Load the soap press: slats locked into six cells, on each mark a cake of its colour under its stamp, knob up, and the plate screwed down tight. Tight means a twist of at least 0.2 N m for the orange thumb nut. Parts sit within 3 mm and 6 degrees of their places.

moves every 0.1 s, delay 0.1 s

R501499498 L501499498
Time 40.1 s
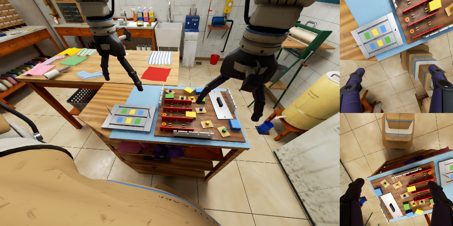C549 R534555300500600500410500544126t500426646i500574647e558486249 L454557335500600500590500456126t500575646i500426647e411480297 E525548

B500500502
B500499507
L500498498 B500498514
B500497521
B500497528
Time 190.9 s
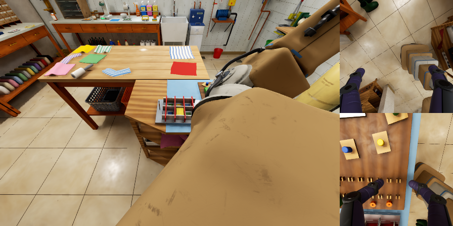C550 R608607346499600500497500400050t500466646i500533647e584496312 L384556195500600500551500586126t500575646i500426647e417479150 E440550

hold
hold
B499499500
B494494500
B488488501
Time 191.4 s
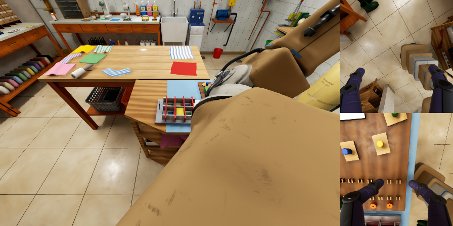C550 R609607346500600500497500400050t500466646i500533647e585496312 L384556195500600500551500586126t500575646i500426647e417479150 E440550

B481482501
B475476501
B470472501
B465467502
B463465502
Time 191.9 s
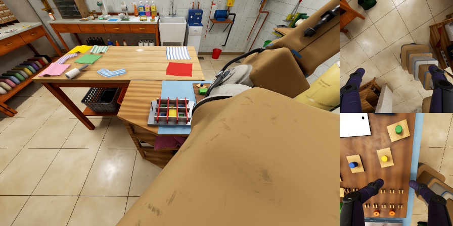C550 R609607346500600500497500400050t500466646i500533647e585496312 L385556195500600500551500586126t500575646i500426647e418479149 E440550

B460463502
B460463501
B461463501
B463464502
B466467502
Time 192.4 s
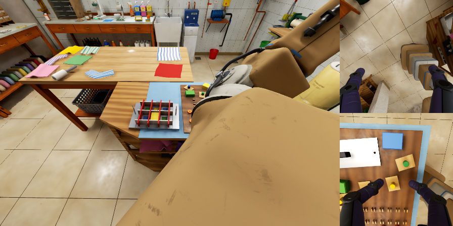C550 R608607346500600500497500400050t500466646i500533647e584496312 L384556195500600500551500586126t500575646i500426647e417479150 E440550

B471472501
R498497498 B476477501
B481483501
B488489501
hold
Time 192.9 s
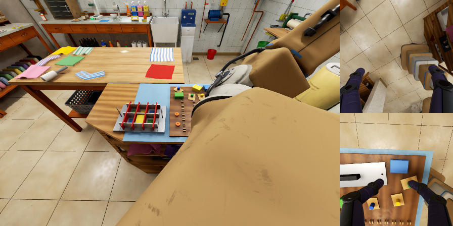C550 R608607346500600500497500400050t500466646i500533647e583495311 L384556195500600500551500586126t500575646i500426647e416479149 E440550

hold
hold
hold
hold
hold
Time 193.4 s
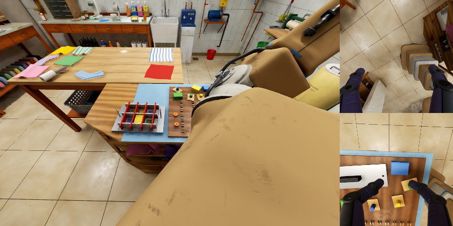C550 R609606346500600500497500400050t500466646i500533647e585495312 L384556195500600500551500586126t500575646i500426647e418479149 E440550

hold
hold
hold
R500504497t500489500i500511500
R501511495t500487500i500513500
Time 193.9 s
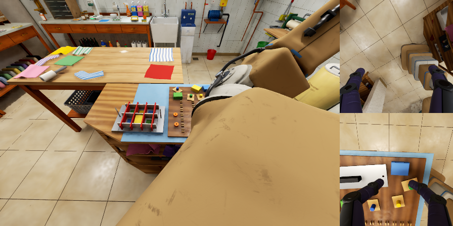C550 R608607346500600500497500400050t500466646i500533647e584495312 L384556195500600500551500586126t500575646i500426647e417479150 E440550

R502521493500501500500
R502528492
R502530493
R501530495
R500527497
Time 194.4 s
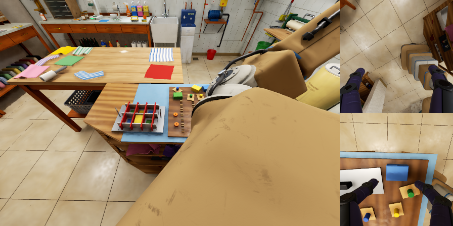C550 R609618344500600500496500400075t500453646i500546647e589503314 L384556195500600500551500586126t500575646i500426647e417479150 E440550

R499525498
R500518499
R500512499
R500505499
hold
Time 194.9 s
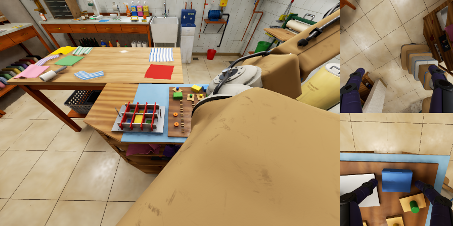C550 R609631343500600500496500400076t500453646i500546647e592512317 L384556195500600500551500586126t500575646i500426647e417479149 E440550

hold
hold
Rt500505500i500496500
hold
hold
Rt500504500i500496500
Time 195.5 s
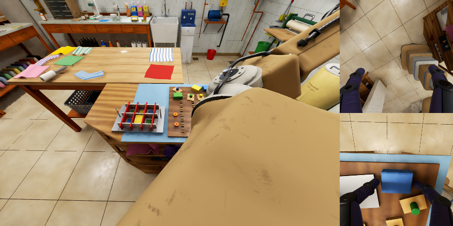C550 R609631343500600500496500400068t500458646i500543647e592512317 L384556195500600500551500586126t500575646i500426647e417479149 E440550

Rt500504500i500495500
Rt500505500
Rt500505500i500495500
Rt500501500i500500499
R500495498t500505499i500492499
R500489498t500510498i500484497
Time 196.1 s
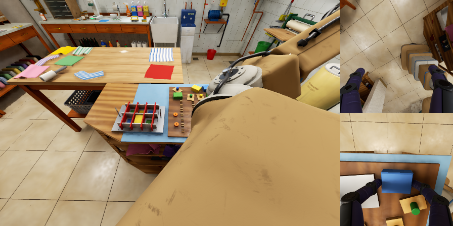C550 R609630343500600500496500400060t500462646i500539647e592512317 L384556195500600500551500586126t500575646i500426647e417479149 E440550

R499478499t500514497i500478496
R498466499500501500500
R494458500t500515497i500478496
R489455500500501501500
R480458502500502501500e478465495
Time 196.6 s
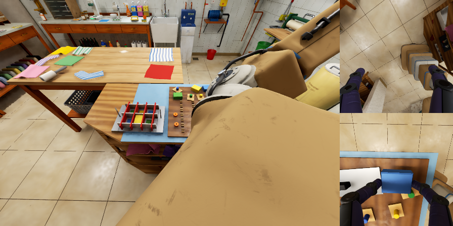C550 R607616343501600500495500400057t500463646i500537647e588502314 L384556195500600500551500586126t500575646i500426647e417479149 E440550

R467462504500503501500e471465500
R455473506500504500500e471471505
R447486509500505500500e477481508
R445495512500505501500e483490512
R445499514500505501500
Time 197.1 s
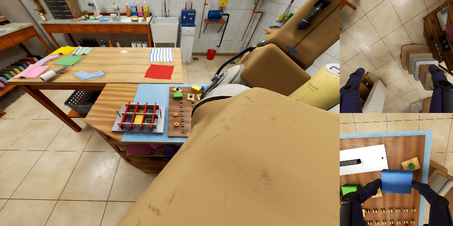C550 R587603347501600500488500401057t500463646i500537647e576487314 L384556195500600500551500586126t500575646i500426647e417479150 E440550

R446499518500505501500
R448499521500505501500
R447499522500504501500
R448499520500504501500
R448498517501504501500
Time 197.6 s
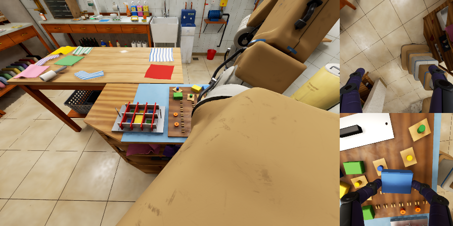C550 R559603358501600499480500402057t500463646i500537647e567486325 L384556195500600500551500586126t500575646i500426647e417479149 E440550

R445498513501504501500
R443498507500504501500
R444499502500504501500
R444498499500504501500e472505520
R442498497501504500500
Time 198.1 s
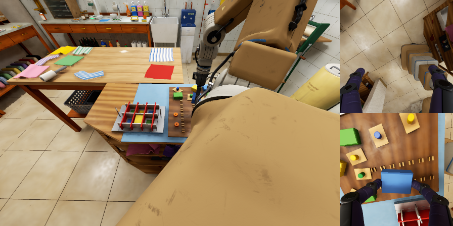C550 R530603363501600500473500404057t500463646i500537647e557489336 L385556195500600500551500586126t500575646i500426647e418479149 E440550

R443498493500504500500
R444498489500504501500e469509516
R445498485500504501500e469510515
R446498479500505501500e467510513
R449498476500505501500e467511512
